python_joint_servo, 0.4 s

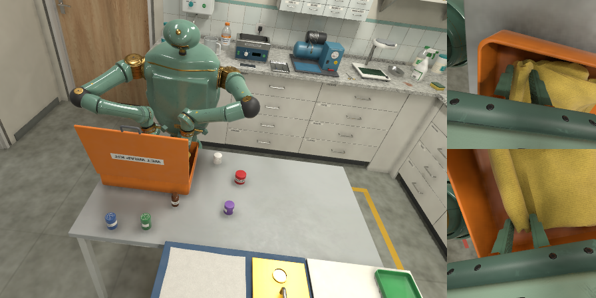R joints 85 39 -97 129 -134 80 -20, 358 -70 41, 1 30 -96, 100 -1 1, 28. L joints 105 23 -115 125 103 -80 36, 351 71 41, -1 -1 -100, 100 0 -1, 28. Torso joints 270. Base. Camera 1436 226 941, -79 2 -62, -6 99 11
right.servo_j([1.489, 0.689, -1.698, 2.255, -2.333, 1.390, -0.352])
right.gripper.move(0.028)
left.servo_j([1.840, 0.395, -2.015, 2.175, 1.798, -1.396, 0.623])
left.gripper.move(0.028)
torso.move(0.270)
base.move(0.000, 0.000, 0.000)

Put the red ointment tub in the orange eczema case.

right.servo_j([1.521, 0.710, -1.677, 2.301, -2.306, 1.420, -0.346])
right.gripper.move(0.035)
left.servo_j([1.886, 0.398, -1.997, 2.213, 1.847, -1.407, 0.644])
left.gripper.move(0.034)
